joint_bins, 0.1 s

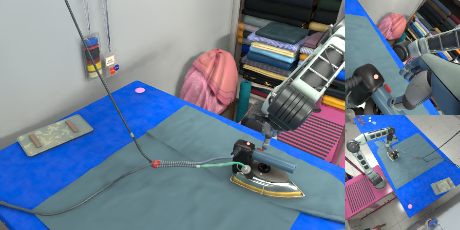R joints 81 -28 86 104 7 112 153, 595 89 148, 2 -10 -99, -91 -42 2, 49, tips 13 9 104, 18 70 105, 3 70 105, -10 70 102, -23 72 92. Camera 1341 361 742, -63 -53 -56, -64 77 0

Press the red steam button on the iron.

128 127 128 128 128 129 128 153 128 128 128 128 128 128 128 128 128 128 128 128 128 128 128
